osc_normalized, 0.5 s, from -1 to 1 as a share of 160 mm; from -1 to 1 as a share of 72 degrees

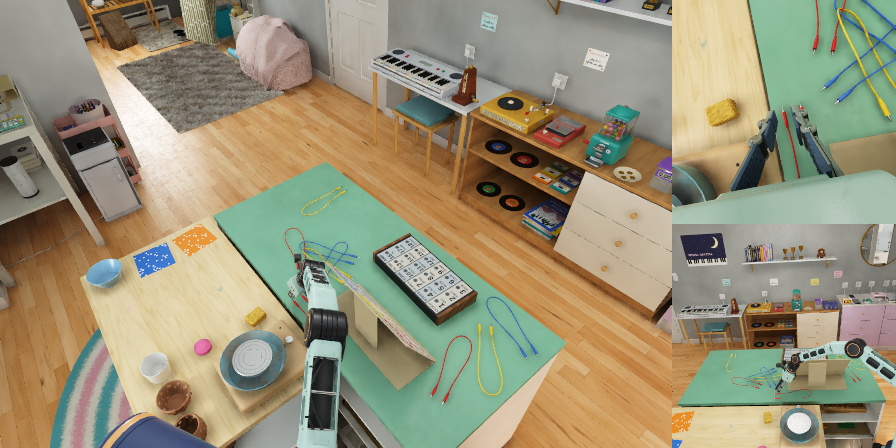R 786 96 80, 40 30 -87, 60 -80 -1, 26. Base. Camera -204 -107 1342, 73 3 -68, -2 -100 -6

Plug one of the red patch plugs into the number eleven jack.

[-0.034, 0.010, -0.152, 0.048, -0.059, 0.008, 0.62, 0.000, 0.000, 0.000]
